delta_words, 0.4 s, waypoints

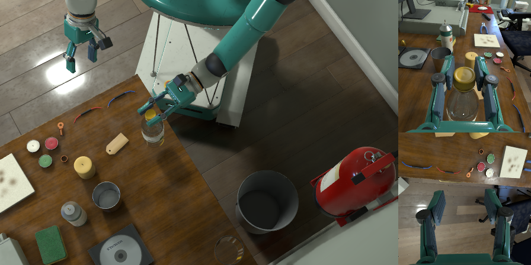R -252 1241 597, -12 90 -41, -68 -38 -63, 58. L -81 1314 476, -80 17 -58, -59 0 81, 29. Camera 1531, 4 95 31, 100 -4 0

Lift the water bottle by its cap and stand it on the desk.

R near 1 tipaway 0 L right 1 up 42 near 2 tipaway 0 close 29
